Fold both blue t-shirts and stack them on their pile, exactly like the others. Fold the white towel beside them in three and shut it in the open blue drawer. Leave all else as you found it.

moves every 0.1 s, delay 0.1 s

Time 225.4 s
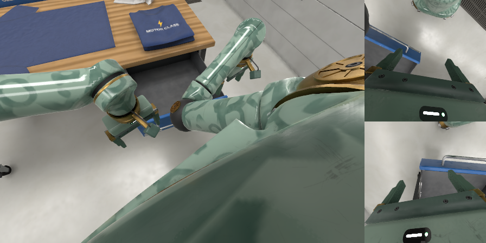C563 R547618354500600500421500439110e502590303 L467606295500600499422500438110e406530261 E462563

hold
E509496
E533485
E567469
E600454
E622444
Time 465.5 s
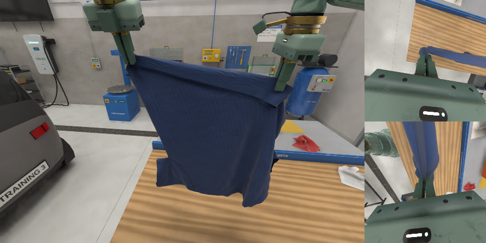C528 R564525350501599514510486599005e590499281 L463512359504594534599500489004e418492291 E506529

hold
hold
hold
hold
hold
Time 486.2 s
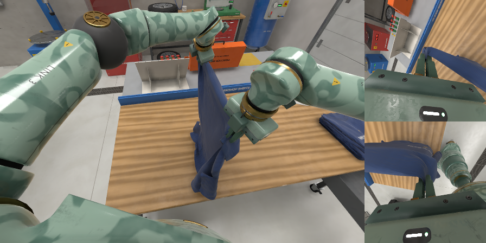C549 R534585314489598514549517415005e607543280 L517575406501577564535560428004e461526324 E514549

hold
hold
hold
hold
hold
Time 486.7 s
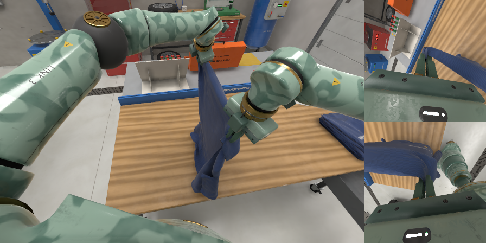C549 R534585314489598514549517415005e607543280 L517575406502577564535560428004e461526324 E514549

hold
hold
hold
hold
hold
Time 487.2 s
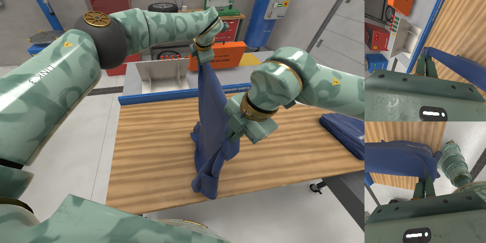C549 R534585314489598514549517415005e607543280 L517575406502577564535560428004e461526324 E514549

hold
hold
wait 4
R499499499 L499499500 B500499500
R497499499 L498499499 B501498500
R497499499 L497499499 B501497500
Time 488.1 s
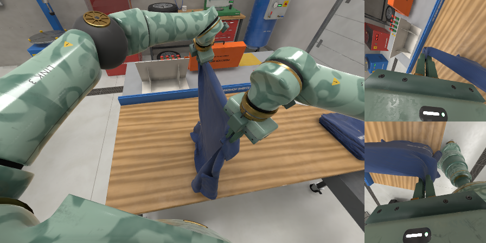C549 R534585314489598514549517415005e607543280 L517575407502577564535560428004e461526324 E514549

R496500499 L496499500 B502496500
R495500498 L494499499 B502496500
R494499498 L493499498 B503495500
R492499498 L492500498 B503493500
R492499498 L492499499 B503492500
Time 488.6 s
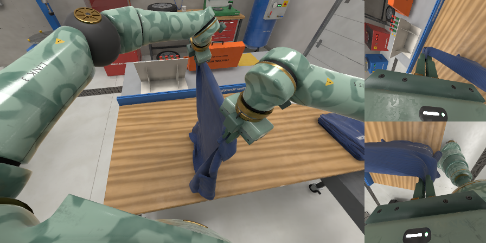C549 R531585313489598514549517415005e605543282 L514575406502577564535560428004e458525325 E514549

R492500497 L492499498 B504492500
R491499496 L490499498 B504491499
R489499497 L488499498 B504490499
R488499497 L488499498 B505490500
R488500497 L488499497 B506489500
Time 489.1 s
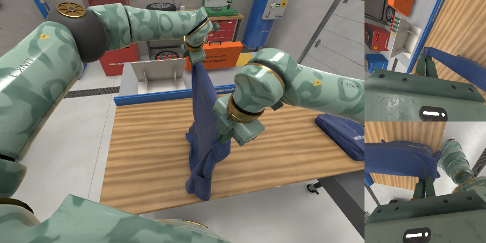C549 R526585312489598514549517415005e601543284 L509575405502577564535560428004e451523326 E514549

R487500498 L487500498 B506488500
R487499497 L487500498 B505487500
R486499496500500500500 L486499497501500500500 B506487500
R485499495 L485498496 B506486500
R485499496 L484499497 B506486499
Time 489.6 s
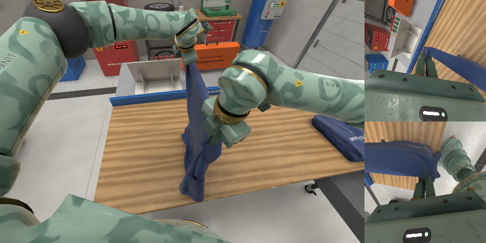C549 R519585311489598514550517415005e594543288 L502575404502576565535560428004e442521326 E514549

R485500497 L484500497 B507486499
R484500497 L484500497 B507485500
R484499497 L483500497 B507485500
R484499496 L483499496 B507485500
R483499495 L483499496 B507484500
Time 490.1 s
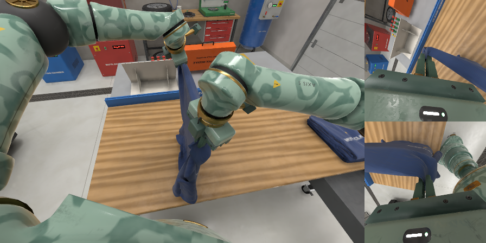C549 R509585309489598513550517415005e586543292 L492575402502576565535560428004e432520325 E514549

R483499496 L483500497 B507484500
R484499496 L484499497 B507484499
R483499496 L483499497 B507484499
R483499496 L483499497 B507484500
R483499496 L483499496 B507485500
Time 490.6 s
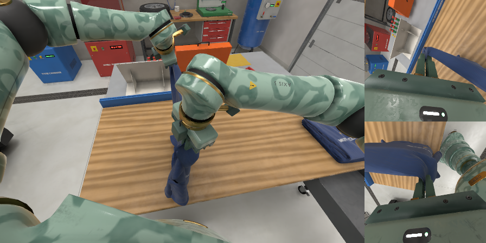C549 R501585307489598513550517415005e578543295 L483575400502576565535560428004e424519324 E514549

R484500496 L483500496 B507485500
R484500496 L483500497 B507485500
R484499496 L484499497 B507485500
R485499496 L485499497 B507486499
R486499496 L485499497 B506486499
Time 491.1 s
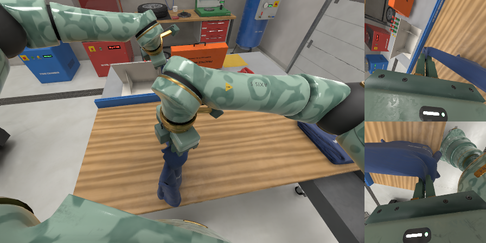C549 R492585306489598513550517415005e569543297 L475575399502576564535560428004e416519321 E514549

R486499497 L485499497 B506487500
R486499496 L486499497 B506487500
R487500497 L487499497 B506488500
R488500497500500500500 L488500498 B505488500
R488499497 L489500498 B505489500
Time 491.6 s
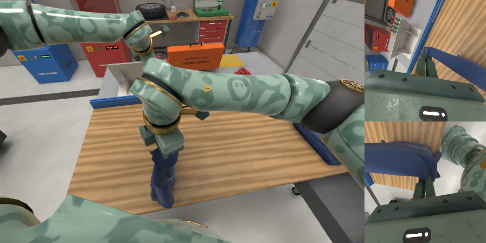C549 R485585305489598513550517415005e562542297 L467575397502576564535560428004e409519319 E514549

R489499496 L489499497 B505490500
R490499497 L489499497 B504491500
R491500498 L490500498 B504491499
R491499497 L492499498 B504492499
R493499498 L493499499 B503493500
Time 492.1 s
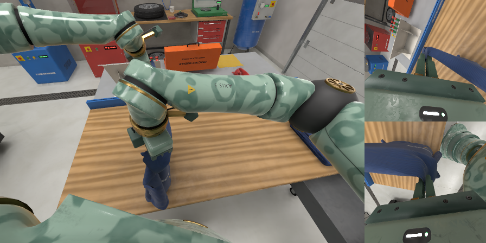C549 R479585303489598513550517415005e557542298 L462575396502576564535560428004e404520317 E514549

R494499498 L493500499 B503494500
R494500497 L494500498 B502495500
R495500498 L495499499 B502496500
R497499499 L496499499 B501497500
R498499499 L498499499 B501498500
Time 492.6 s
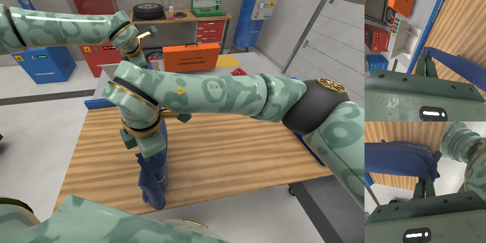C549 R476585303489598513550517415005e554542298 L459575396502576564535560428004e402520315 E514549

hold
hold
L499499500
hold
hold
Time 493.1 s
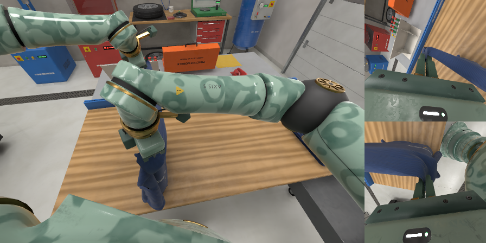C549 R476585303489598513550517415005e553542298 L458575396502577564535560428004e402520315 E514549

hold
R500500499500500500500
L500499499
R500499499
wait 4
Re500501500 L500499500e500502500
Re500502501 Le500503500
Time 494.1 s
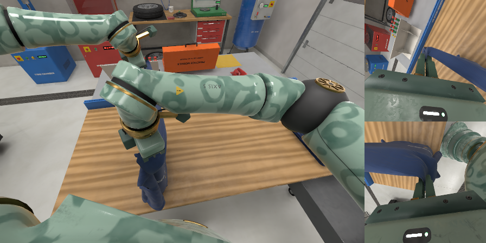C549 R475585303489598513550517415005e553542298 L458575396502577564535560428004e401520315 E514549

Re500502501 Le500504499
R500498500
R500498500e499503501 Le500505499
Re499505501 Le500507499
Re499506501 L500499499e499509499
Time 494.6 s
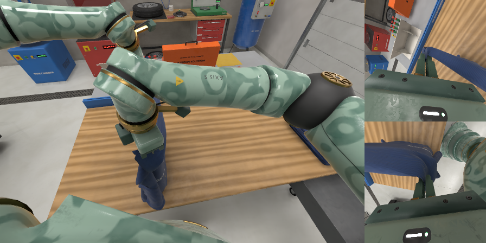C549 R475581302489598513550517415005e553538298 L458570395502577564535560428004e401517314 E514549

Re499504501 Le499508499
Re499505501 Le500509499
Re499506501 Le500510499
R501499500e499506501 Le500509499
Re499505501 Le500508499
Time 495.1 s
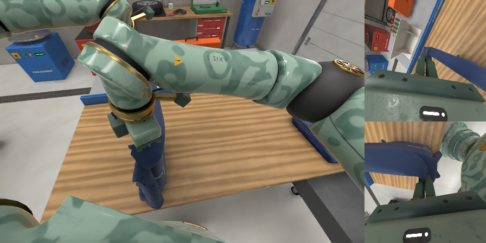C549 R475573302489598513550517415005e552533297 L458562394502576564535560428004e401515313 E514549

R500499500e499504501 L500499499e501508499
Re498505501 Le501510499
Re498506501 Le501511499
Re498506500 Le501511499
Re498506500 Le501511499
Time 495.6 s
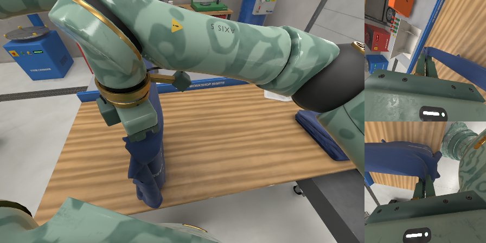C549 R475563300489598513550517415005e551527296 L457552393502576564535560428004e401510311 E514549

R500499500500501500500e498506500 Le501512499
Re498506500 Le502512499
Re498507500 L500499499e502513499
Re498507500 Le502514500
Re498506500 Le502513500
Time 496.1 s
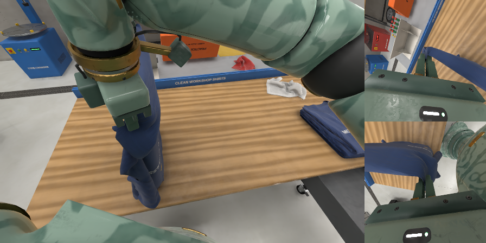C549 R474551298489598513550517415005e550519294 L457541391502577564535560428004e401505308 E514549

Re498506499 Le502512500
Re498506499 Le503512500
Re498507499 L500500499e503513500
Re498507499 Le503513500
R500500500e498506499 Le503513501
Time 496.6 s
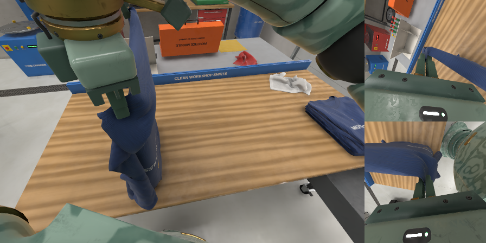C549 R473540295489598513550517415005e548510291 L456529388502577564535560428004e401501305 E514549

Re498506498 Le503511501
Re498506498 Le503511500
R501499500e498506498 Le504512501
Re498506498 Le504512501
Re498506498 L500500500e504511501
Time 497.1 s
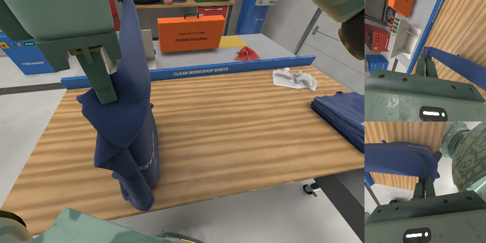C549 R473529292489598513550517415005e546503287 L455518385502576564535560428004e402496302 E514549

R500500499e497506497 Le504511501
Re498505497 L500500499e504511501
R500500500e498504497 Le504509501
Re498504498 Le503506501
Re499504499 Le502505501
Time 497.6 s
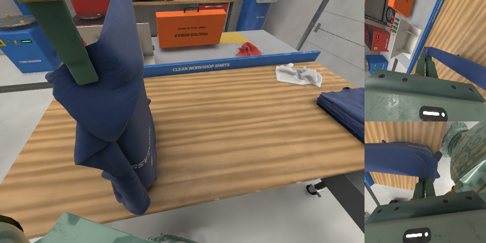C549 R472520288489599513550517415005e544496282 L454509381502576564536560428004e404493299 E514549

Re499503499 L500500499e502505501
Le502505501
L500501500
R500500500
hold
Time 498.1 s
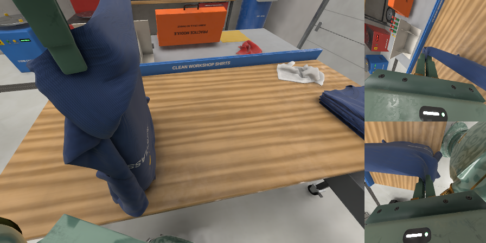C549 R472516287489598513550517415005e543494280 L454506380502576564536560428004e404492298 E514549

hold
hold
hold
hold
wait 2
R511510501e515505505 L511511502
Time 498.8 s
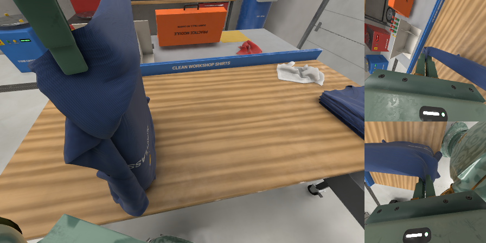C549 R471516287489598513550517415005e543495280 L454506380502576564536560428004e404492299 E514549

R521521503e526511511 L521522504500500501500
R527525505 L528526506
R526525504 L528525505500500501500
R524525503 L525525504500500501500
R523524503 L524525504
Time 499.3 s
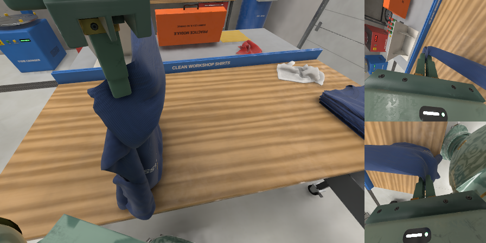C549 R481526289488598513550518415005e554501285 L464516382500577564535560428004e409494303 E514549

R525524504 L525526505500499501500
R525525504 L526526505
R525525504 L526526505501500501500
R524524503 L525525505501500501500
R524524503 L525525505
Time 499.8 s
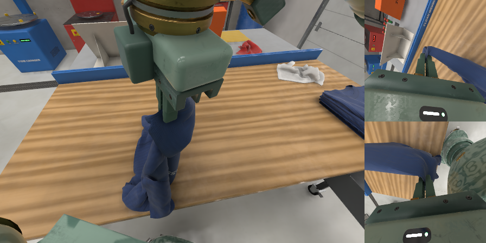C549 R494540292488598513550518415005e568512289 L478530385498577564535561428004e418498310 E514549

R525524504 L525525504500500501500
R525525504499500500500 L525526504500500501500
R524525504 L526526505500500501500
R524524504 L525525505
R524524504 L525525505501500501500
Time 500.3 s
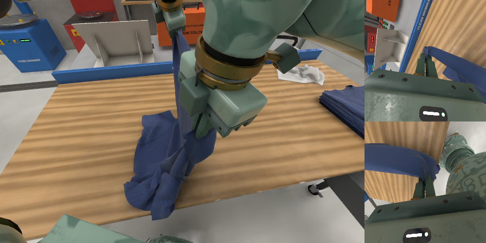C549 R508554294488598513550517415005e583523288 L492545387497577564534561428004e431503316 E514549

R524524503 L525525504501499501500
R524524503e525523491 L525526504500499501500
R525525504500500500500e524522489 L525526505500500501500
R525525504 L525526505
R524524504 L525525505501500501500
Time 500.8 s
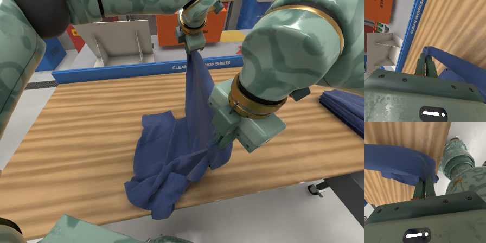C549 R521567297488598513550517415005e597534283 L505559390495577564534561428004e445511319 E514549

R522522503 L523523504
R514514501 L515514502
L505504501500500500500
hold
hold
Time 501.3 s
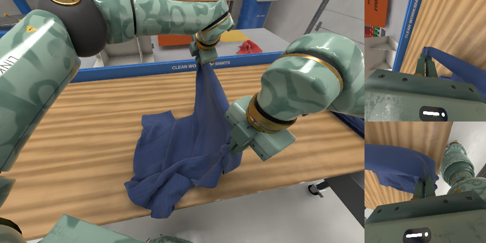C549 R530576299488598513550517415005e605540278 L515568392494577564533562429004e456518320 E514549

hold
hold
R500499500
R500500501
R501500500
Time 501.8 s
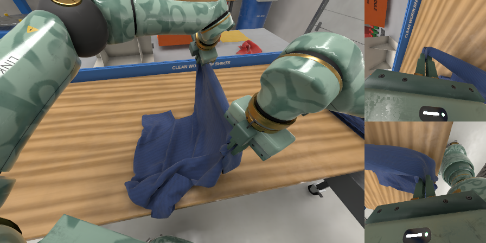C549 R530576299488598513550517415005e605539278 L515568392494577564533562429004e456518320 E514549

hold
R500499499
hold
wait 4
B501498500
B503494500
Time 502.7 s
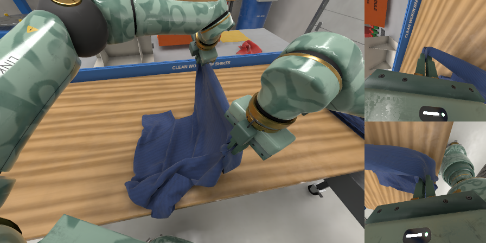C549 R530576299489598513550517415005e606540278 L515568392494577564533562429004e456518320 E514549

B506489500
B509484500
B511479500
B513474500
B515470500
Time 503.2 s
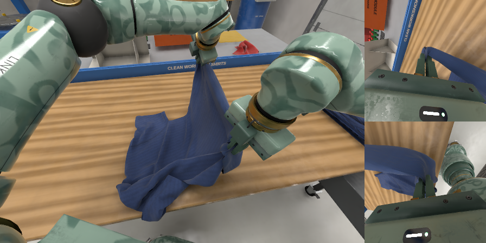C549 R530576299489598513550517415005e604539277 L515568392494577564533562429004e455518320 E514549

B517467500
B519464500
B520462500
B521459500
L500499499 B522457500
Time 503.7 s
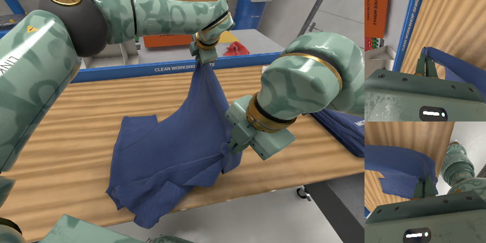C549 R530576299488598513550517415005e603539277 L515568392494577564533562429004e454518319 E514549

B523455500
B524454500
B524454500
B524455500
B523455500
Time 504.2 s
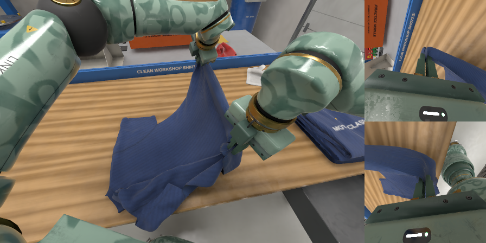C549 R530576299488598513550517415005e602539277 L514568392494577564533562429004e453518319 E514549

B522457500
B521459500
B521461500
B519463500
B517466500
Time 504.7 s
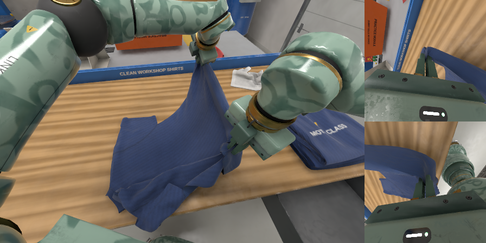C549 R530576299488598513550517415005e603540277 L514568392494577564533562429004e454518319 E514549

B515470500
B513475500
B511479500
B509483500
B506488500
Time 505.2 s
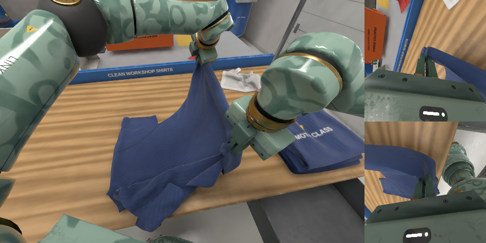C549 R530576299488598513550517415005e604540277 L514568392494577564533562429004e455518320 E514549

B504493500
hold
hold
hold
hold
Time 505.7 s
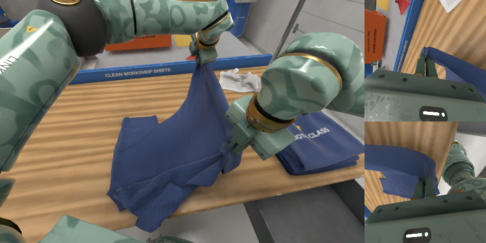C549 R530576299488598513550517415005e605540277 L514568392494577564533562429004e456518320 E514549

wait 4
L500499499
hold
hold
hold
R499499499 L499499500
R497499499 L497499499 B501498500
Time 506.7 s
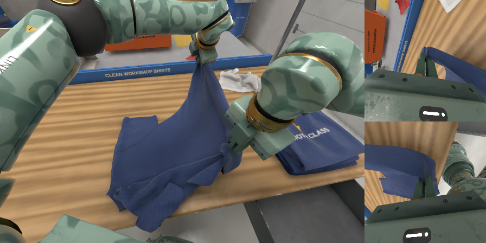C549 R530576299488598513550517415005e605540278 L514568392494577564533562429004e456518320 E514549

R495500499 L495499499 B502496500
R495500498 L494499499 B503494500
R493500498 L493500498 B503493500
R491499497 L490499498 B504491500
R489499497 L489499497 B504490499
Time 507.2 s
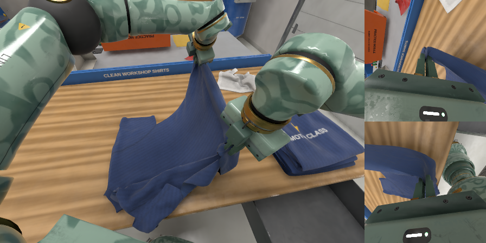C549 R528576299488598513550517415005e603540279 L512568391494577564533562429004e453517320 E514549

R488499497 L488499498 B505489499
R487499497 L487499497 B506488500
R486499497 L485499497 B506487500
R485500497 L484500497 B506486500
R485500496 L484500497 B506485500
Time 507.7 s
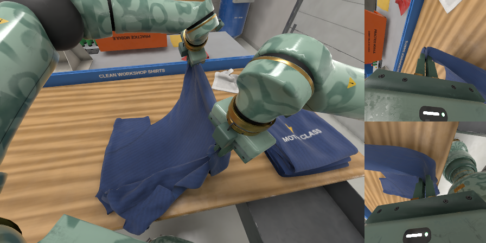C549 R521576297488598513550517415005e597539283 L505568390494577564533562429004e445515321 E514549

R485499496 L484499497 B507485500
R484499496 L484499497 B507486499
R484499496 L484499497 B507486499
R484500496 L484500496 B506485500
R486499496 L485499496 B506486500
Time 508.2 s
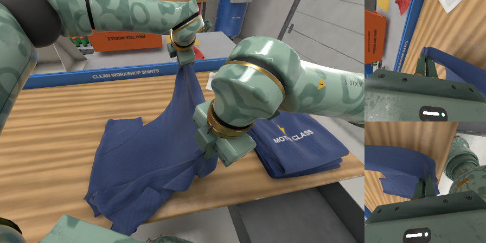C549 R512576296488598513550517415005e589539287 L496568388494577564533562429004e436514320 E514549

R486499497 L486499497 B506487500
R486499497 L487499498 B506488499
R488500498 L487500498 B505488500
R490499497 L489499497 B504490500
R491499497 L491499497 B504491500
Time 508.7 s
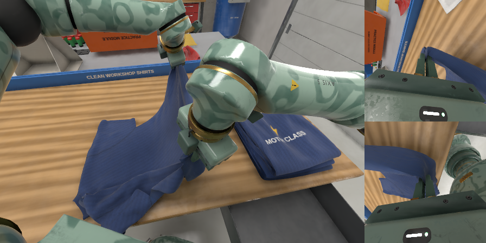C549 R505576294488599513550517415005e582539290 L489568387494577563533562429004e429513319 E514549

R491499498 L492499498 B503493499
R494500499 L494500499 B503494500
R496499498 L496500499 B502496500
R498499498 L497499499
hold
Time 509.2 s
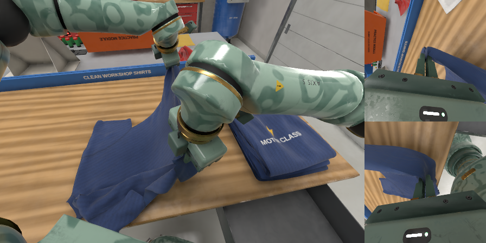C549 R501576294488598513550517415005e578539291 L485568386494577563533562429004e425513319 E514549

hold
hold
hold
L500499499
hold
